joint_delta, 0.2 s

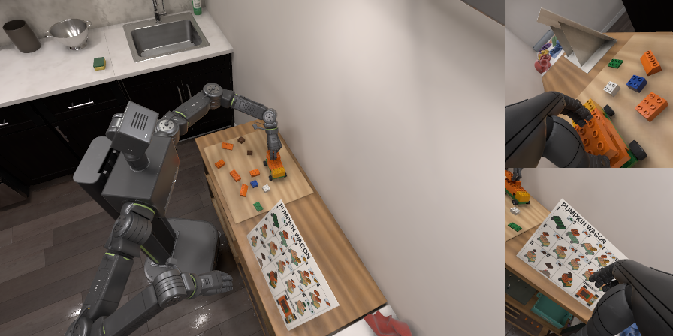R joints 122 100 -90 131 -78 80 -170, 360 -338 1152, 0 0 -100, 91 42 0, 81, tips 13 -10 103, 18 89 104, 3 90 105, -11 90 102, -24 88 86. L joints 78 68 -89 83 121 -61 -66, 516 348 939, 0 1 -100, -36 93 1, 42, tips 13 -11 104, 20 -66 105, 5 -66 105, -8 -35 47, -18 -35 42. Torso joints 741. Base. Camera 480 -497 2068, -4 55 -83, 99 10 2

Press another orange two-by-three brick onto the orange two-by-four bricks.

Rt500500500 L484493500488503510485486t501480497i499510499m500510498r500500500l500500500 B500500500
